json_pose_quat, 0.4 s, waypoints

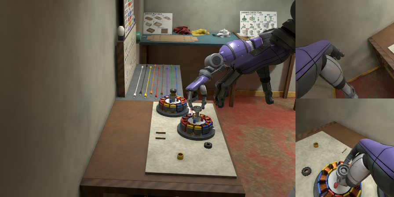R 420 -323 134, -10 36 -93, 97 25 -1, 21, tips 14 21 124, 15 70 125, 6 45 63, -10 43 55. L 420 242 414, 0 0 -100, -100 0 0, 96, tips 15 12 123, 21 -106 124, 4 -106 125, -13 -107 122. Base. Camera 645 870 684, 0 -92 -39, -100 0 1
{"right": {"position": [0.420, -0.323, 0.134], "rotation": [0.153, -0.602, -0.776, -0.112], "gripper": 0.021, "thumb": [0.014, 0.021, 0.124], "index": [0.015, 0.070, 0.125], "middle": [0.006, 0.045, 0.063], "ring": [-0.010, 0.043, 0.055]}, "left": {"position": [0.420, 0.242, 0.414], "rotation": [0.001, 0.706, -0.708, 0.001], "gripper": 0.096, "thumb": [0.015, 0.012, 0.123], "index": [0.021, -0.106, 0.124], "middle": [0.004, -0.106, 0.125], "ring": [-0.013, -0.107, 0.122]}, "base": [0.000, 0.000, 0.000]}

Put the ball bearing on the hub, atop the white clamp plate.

{"right": {"position": [0.420, -0.324, 0.124], "rotation": [0.152, -0.602, -0.776, -0.111], "gripper": 0.006, "thumb": [0.015, 0.040, 0.120], "index": [0.017, 0.052, 0.120], "ring": [-0.011, 0.042, 0.056]}, "left": {"position": [0.420, 0.242, 0.415]}}
